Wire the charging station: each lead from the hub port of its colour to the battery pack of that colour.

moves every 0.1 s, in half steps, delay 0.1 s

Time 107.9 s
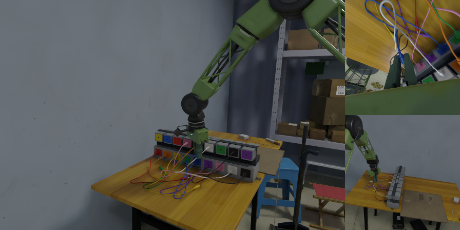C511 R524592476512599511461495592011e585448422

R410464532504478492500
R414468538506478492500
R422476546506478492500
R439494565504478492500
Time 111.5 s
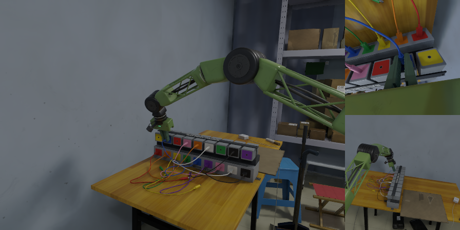C511 R495595542521592532416500554015e565496452

hold
R500498502
R494484490
R491468474498500500500
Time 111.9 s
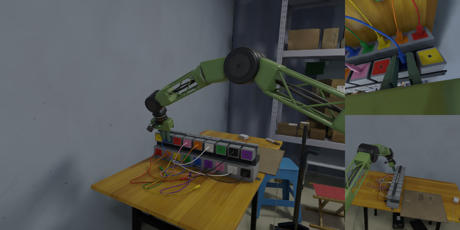C511 R495595541521592532416500554021e565496451

R494470454498506502500
R503488438498514502500
R516504419498520502500
R526518405496526504500
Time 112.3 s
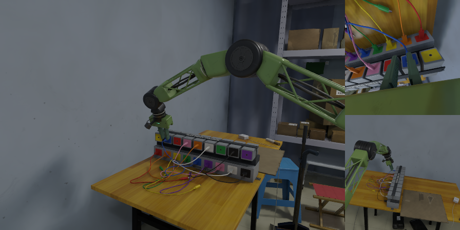C511 R494590530522593530420500560021e565487444

R533522403496528504500
R534524403496528504500
R535524401496528504500
R535524401496528504500
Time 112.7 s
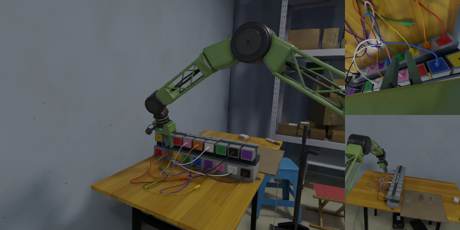C511 R501595508524594523434499575021e567475435

R535526401496528504500
R530524405496528504500
R526530423496524504500
R519540445496520502500
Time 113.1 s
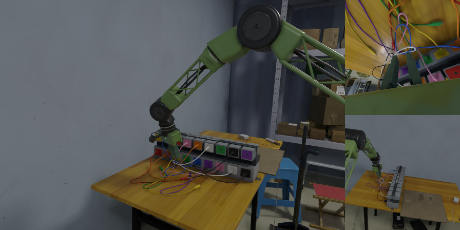C511 R508601487525596516451498587021e568468427

R511554468496520502500
R505562486496518502500
R502556496498512502500
R500540498498508502500
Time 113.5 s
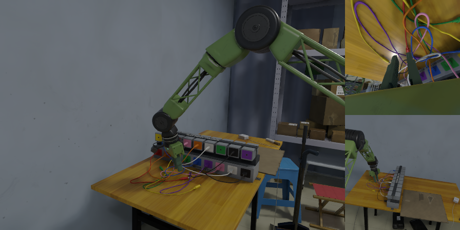C511 R510613481525596510464500593021e564474429

R498520500
hold
hold
R500500500
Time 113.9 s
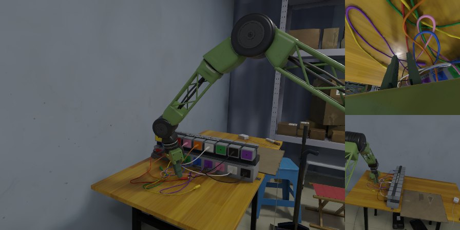C511 R510617481525596509466500594021e564475430

R500502500
R498508500
R496518500500502500500
R496520498
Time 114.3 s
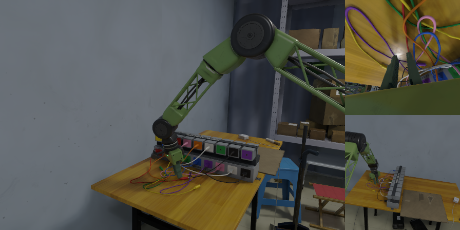C511 R509619481525596509466500594021e563477431

R498516500
R506506508
R513502519
R519500521
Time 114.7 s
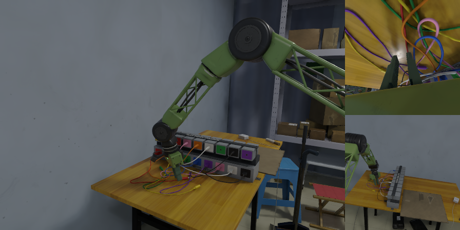C511 R510621483525596509467500594021e563478432

R519500521
R519498521
R517502521
R509512512
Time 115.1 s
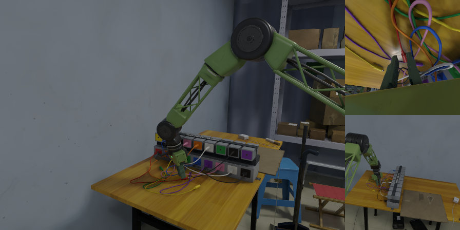C511 R515621487525596509467500594021e565477435

R502522504
R498518500
R500508500
hold
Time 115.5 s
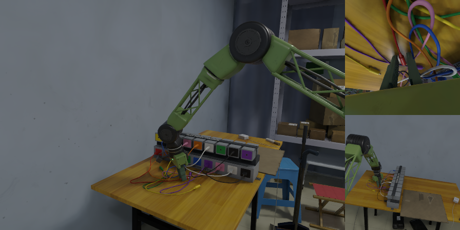C511 R515624488525596509467500594021e564480436

R500502500500500500480
hold
hold
hold
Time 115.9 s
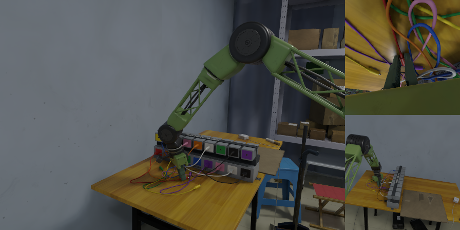C511 R515625488525596509467500594011e564480436

hold
hold
hold
hold
R480496493500498500500
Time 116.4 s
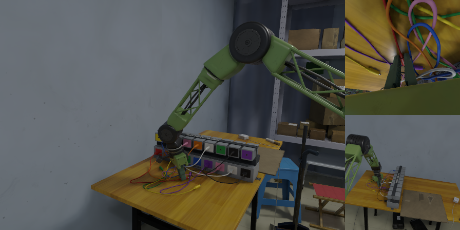C511 R515625488525596509467500594010e564480436

R459490484500494500500
R449480480500488500500
R453466484500482500500
R470444489500478502500
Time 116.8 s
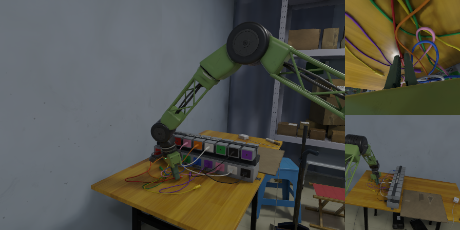C511 R505620484524596511459500591010e561480432

R488428495500478502500
R498424508500478500500
R499438522500480500500
R498452548500478500500
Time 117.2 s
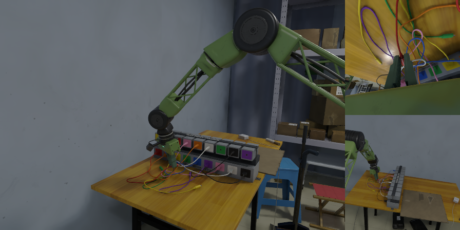C511 R503605486521597514444500583010e566471428

R495458572500476500500
R492468588500474500500
R494470594500472500500
R493480598500472502500
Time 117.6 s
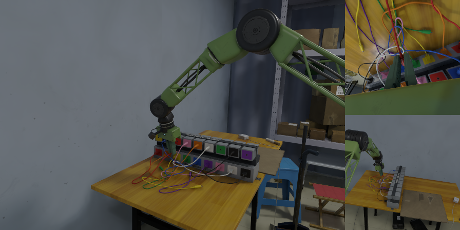C511 R502596504518597518429500570010e569473435

R494490596500472502500
R498492584500476502500
R503496570502480500500
R508500550502488500500
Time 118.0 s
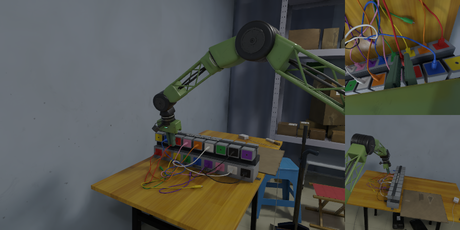C511 R502595523514597520417500556010e572479445

R508500534
R505498518
hold
hold
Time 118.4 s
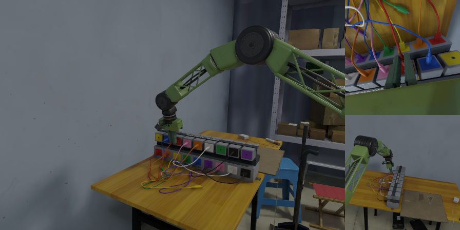C511 R503595527513597521416500554010e573480447

hold
R504500502
R506500506
R506500510500500498500
